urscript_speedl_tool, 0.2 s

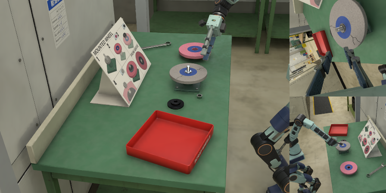R 245 771 1553, -38 62 -69, 29 79 54, 42. Base. Camera 935, -3 54 84, 100 5 0

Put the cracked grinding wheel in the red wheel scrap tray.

speedl(in_tool([0.026, 0.140, -0.135, 0.93, 0.50, 0.31]), a=5)
rq_move(178)
set_base([0.000, 0.000, 0.00])
